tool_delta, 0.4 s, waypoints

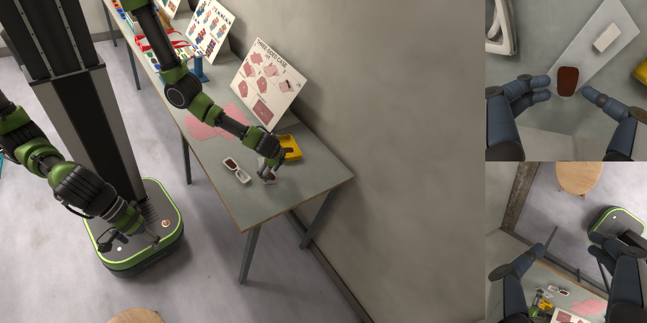R -214 731 323, 10 99 0, -94 10 32, 67, tips 0 -43 145, 12 42 146, -12 41 146. L 192 924 722, 0 100 0, 73 0 68, 42, tips 0 30 130, 12 -29 131, -12 -28 131. Base. Camera 949, 6 76 65, 100 -8 0

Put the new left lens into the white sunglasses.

R500500500500500500501t500499500i500500500m500501500 L500500510499499500501t500500500i500500501m500500501 B500500500
